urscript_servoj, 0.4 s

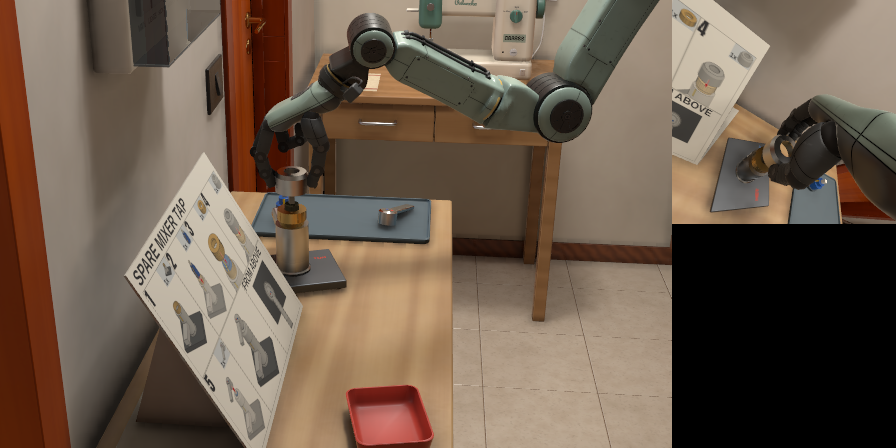R joints -36 22 96 -13 -83 19, 604 350 187, 1 0 -100, 97 25 1, 47, tips 19 23 149, 31 89 150, 8 90 149, -13 51 67. Torso joints 785. Base. Camera -116 1730 790, 38 -83 -41, -91 -42 0
servoj([-0.6321, 0.3828, 1.6814, -0.2257, -1.4457, 0.3323])
rq_move(151)
set_thumb([0.019, 0.023, 0.149])
set_index([0.031, 0.089, 0.150])
set_middle([0.008, 0.090, 0.149])
set_ring([-0.013, 0.051, 0.067])
set_torso([0.785])
set_base([0.000, 0.000, 0.0000])

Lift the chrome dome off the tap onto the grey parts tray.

servoj([-0.5005, 0.3189, 1.8327, -0.1457, -1.5162, 0.2035])
rq_move(184)
set_thumb([0.023, 0.059, 0.138])
set_index([0.029, 0.071, 0.146])
set_middle([0.008, 0.072, 0.144])
